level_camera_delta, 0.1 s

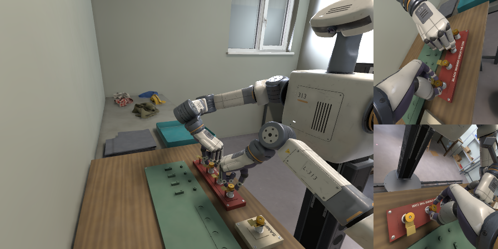R 98 396 643, -1 100 0, 90 0 -43, 10, tips 15 29 124, 15 64 126, 7 43 74, -10 40 66, -21 39 59. L 145 394 510, 0 100 0, 90 0 -43, 9, tips 15 -29 124, 15 -64 126, 7 -43 74, -10 -41 66, -21 -39 59. Base. Camera 457, 0 35 94, 100 0 0

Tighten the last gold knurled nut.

R500499500500504500495t500503500i500495500m500500500l500500501 L500501500499504500491t499496500i500507499m500500501r500500500l500500500 B500500500
